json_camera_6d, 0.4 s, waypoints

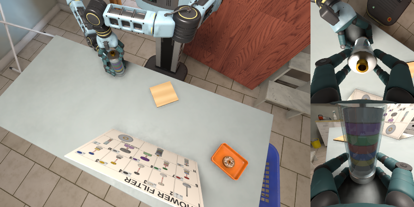R -200 -190 831, 65 75 -13, -76 61 -25, 53, tips 19 -34 131, 19 35 131, -19 36 131, -19 -35 131. L -199 -228 726, 1 38 92, 99 -10 3, 44, tips 19 30 131, 19 -30 131, -19 -30 131, -19 30 131. Base. Camera 725, -1 -38 -93
{"right": {"position": [-0.200, -0.190, 0.831], "rotation": [0.109, -0.258, -0.960, -0.756, 0.606, -0.249], "gripper": 0.053, "thumb": [0.019, -0.034, 0.131], "index": [0.019, 0.035, 0.131], "middle": [-0.019, 0.036, 0.131], "ring": [-0.019, -0.035, 0.131]}, "left": {"position": [-0.199, -0.228, 0.726], "rotation": [-0.104, -0.919, 0.381, 0.995, -0.100, 0.031], "gripper": 0.044, "thumb": [0.019, 0.030, 0.131], "index": [0.019, -0.030, 0.131], "middle": [-0.019, -0.030, 0.131], "ring": [-0.019, 0.030, 0.131]}, "base": [0.000, 0.000, 0.000]}

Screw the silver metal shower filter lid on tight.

{"right": {"position": [-0.200, -0.190, 0.831], "rotation": [0.112, -0.261, -0.959, -0.755, 0.605, -0.253], "gripper": 0.039, "thumb": [0.019, -0.019, 0.128], "index": [0.019, 0.011, 0.125], "middle": [-0.019, 0.011, 0.125], "ring": [-0.019, -0.011, 0.125]}, "left": {"position": [-0.198, -0.229, 0.726], "rotation": [-0.070, -0.922, 0.381, 0.997, -0.069, 0.016], "gripper": 0.030, "thumb": [0.018, 0.017, 0.128], "index": [0.019, -0.010, 0.125], "middle": [-0.018, -0.010, 0.126], "ring": [-0.018, 0.011, 0.126]}, "base": [0.000, 0.000, 0.000]}
